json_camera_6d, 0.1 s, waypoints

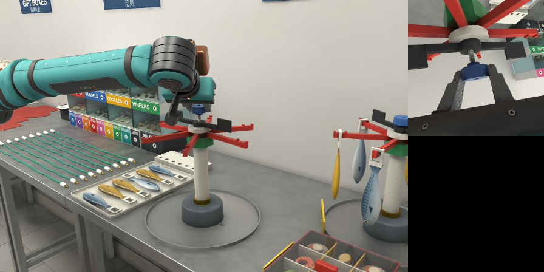R -13 -73 930, 21 30 93, -97 -4 23, 36. Base. Camera 528, -3 -95 -31
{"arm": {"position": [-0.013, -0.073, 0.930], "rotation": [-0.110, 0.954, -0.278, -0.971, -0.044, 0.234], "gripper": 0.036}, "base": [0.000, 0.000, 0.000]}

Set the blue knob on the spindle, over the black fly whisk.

{"arm": {"position": [-0.013, -0.065, 0.933], "rotation": [-0.110, 0.954, -0.279, -0.971, -0.043, 0.235], "gripper": 0.000}, "base": [0.000, 0.001, 0.000]}
